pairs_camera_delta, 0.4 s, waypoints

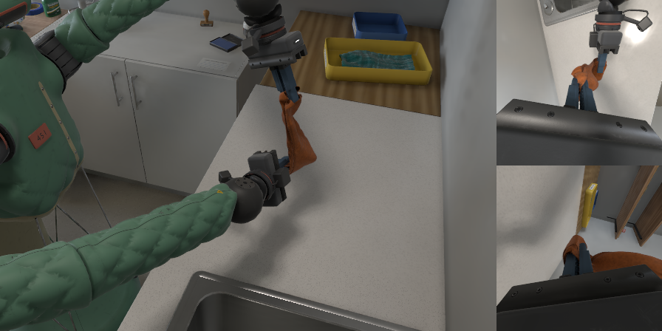R 88 -6 1035, 49 -35 80, -23 -94 -27, 4. L 84 -138 910, 33 85 40, -71 -5 70, 5. Base. Camera 840, 2 -75 -66

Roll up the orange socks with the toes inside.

R: position x=+0 y=-2 z=+0 rotation rx=+25.5 ry=-15.6 rz=+35.5 grip=-4 | L: position x=+2 y=+11 z=+15 rotation rx=-1.7 ry=+3.9 rz=+1.0 grip=-1 | base forward=+0 left=+0 turn_left=+0.0
